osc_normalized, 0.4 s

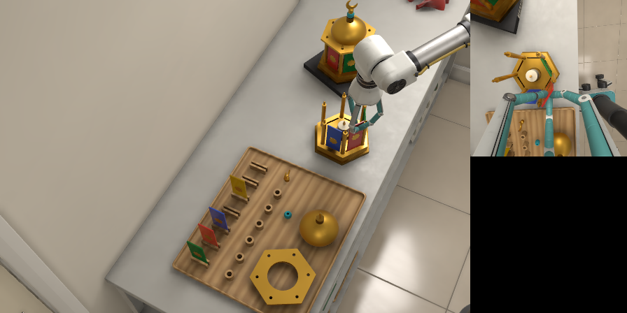R 430 -413 995, 4 -3 -100, -76 65 -5, 1, tips 0 -8 200, 4 4 199, -5 4 199. Base. Camera 268 535 2274, 28 -48 -83, -91 -40 -8

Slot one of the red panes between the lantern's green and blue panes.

[0.009, -0.011, -0.032, -0.006, -0.007, 0.000, 0.96, 0.000, 0.000, 0.000, 0.000, 0.000, 0.000, 0.000, 0.000, 0.000, 0.000, 0.000, 0.000]
